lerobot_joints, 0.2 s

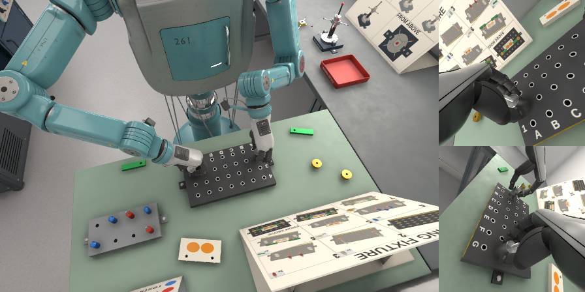R joints 77 46 -94 108 78 -41 -13, 435 -104 56, 0 -1 -100, 29 96 -1, 18, tips 14 26 124, 24 58 125, 6 59 125. L joints 24 15 -41 121 -4 -98 47, 438 104 56, 0 0 -100, -100 -8 0, 22, tips 15 -23 124, 24 -61 126, 7 -60 125. Torso joints 306. Base. Camera 759 -77 719, -50 9 -86, 25 97 -4
{"right_j1.pos": 77.1, "right_j2.pos": 46.2, "right_j3.pos": -94.2, "right_j4.pos": 108.1, "right_j5.pos": 77.9, "right_j6.pos": -40.8, "right_j7.pos": -12.7, "right_grip.pos": 18, "right_thumb_x.pos": 13.5, "right_thumb_y.pos": 25.9, "right_thumb_z.pos": 124.2, "right_index_x.pos": 23.8, "right_index_y.pos": 58.0, "right_index_z.pos": 124.7, "right_middle_x.pos": 5.7, "right_middle_y.pos": 58.8, "right_middle_z.pos": 125.0, "left_j1.pos": 24.0, "left_j2.pos": 15.5, "left_j3.pos": -41.3, "left_j4.pos": 121.2, "left_j5.pos": -4.5, "left_j6.pos": -98.2, "left_j7.pos": 46.6, "left_grip.pos": 23, "left_thumb_x.pos": 15.2, "left_thumb_y.pos": -23.4, "left_thumb_z.pos": 124.2, "left_index_x.pos": 24.1, "left_index_y.pos": -61.2, "left_index_z.pos": 125.6, "left_middle_x.pos": 6.6, "left_middle_y.pos": -59.7, "left_middle_z.pos": 125.4, "t1.pos": 306.5, "forward.pos": 0.0, "left.pos": 0.0, "turn_left.pos": 0.0}

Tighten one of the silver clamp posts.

{"right_j1.pos": 73.3, "right_j2.pos": 47.5, "right_j3.pos": -91.8, "right_j4.pos": 114.1, "right_j5.pos": 56.1, "right_j6.pos": -43.6, "right_j7.pos": 18.2, "right_grip.pos": 3, "right_thumb_x.pos": 15.8, "right_thumb_y.pos": 47.9, "right_thumb_z.pos": 117.3, "right_index_x.pos": 21.6, "right_index_y.pos": 48.7, "right_index_z.pos": 121.2, "right_middle_x.pos": 5.5, "right_middle_y.pos": 48.6, "right_middle_z.pos": 120.2, "left_j1.pos": 26.2, "left_j2.pos": 24.9, "left_j3.pos": -39.4, "left_j4.pos": 122.0, "left_j5.pos": 17.1, "left_j6.pos": -84.5, "left_j7.pos": 27.3, "left_grip.pos": 4, "left_thumb_x.pos": 16.7, "left_thumb_y.pos": -42.2, "left_thumb_z.pos": 119.6, "left_index_x.pos": 22.6, "left_index_y.pos": -52.7, "left_index_z.pos": 122.6, "left_middle_x.pos": 6.0, "left_middle_y.pos": -52.6, "left_middle_z.pos": 121.4, "t1.pos": 306.3, "forward.pos": -0.1, "left.pos": -0.1, "turn_left.pos": 0.0}
